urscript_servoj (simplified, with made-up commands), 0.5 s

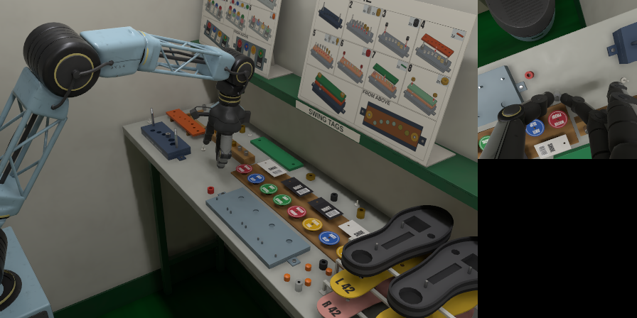R joints 18 28 25 86 -6 75 -58, 730 11 71, -12 9 -99, 45 89 3, 10, tips 0 -18 176, 30 103 174, 0 15 178, -30 97 176. Torso joints 257. Base. Camera 68 -1015 783, 50 70 -51, 81 -58 -1
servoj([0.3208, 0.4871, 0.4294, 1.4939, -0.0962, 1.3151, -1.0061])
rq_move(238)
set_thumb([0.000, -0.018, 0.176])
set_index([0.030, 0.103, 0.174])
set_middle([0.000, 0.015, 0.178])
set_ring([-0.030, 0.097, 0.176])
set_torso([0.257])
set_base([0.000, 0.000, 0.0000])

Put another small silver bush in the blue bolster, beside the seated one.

servoj([0.1214, 0.4114, 0.4144, 1.4659, -0.0839, 1.3082, -0.5830])
rq_move(255)
set_thumb([0.000, -0.011, 0.174])
set_index([0.030, 0.108, 0.170])
set_middle([0.000, 0.005, 0.175])
set_base([0.000, 0.000, -0.0001])
